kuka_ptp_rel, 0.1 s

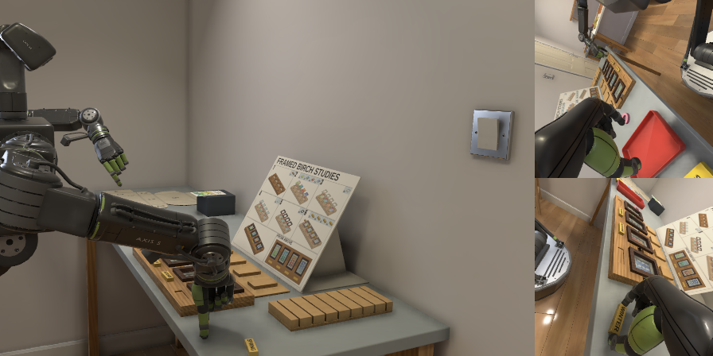R joints 84 97 -101 96 129 -62 -84, 329 -455 15, 2 1 -100, 38 92 2, 30, tips 15 14 124, 15 75 125, 6 43 72, -10 40 64, -21 39 58. L joints 70 106 -64 125 132 -63 -90, 315 335 165, 42 -4 -91, 9 100 0, 38, tips 15 -11 125, 15 -82 125, 6 -44 74, -10 -41 66, -21 -39 60. Torso joints 342. Base. Camera -1 -1382 461, 43 89 -16, 90 -44 3

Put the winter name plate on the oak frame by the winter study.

R: GRIP(14.9)
R: SET_middle({middle_x 0.0, middle_y 0.0, middle_z -1.1})
R: SET_ring({ring_x 0.0, ring_y 0.0, ring_z -2.2})
R: SET_little({little_x -0.3, little_y 0.5, little_z -1.1})
L: GRIP(37.8)
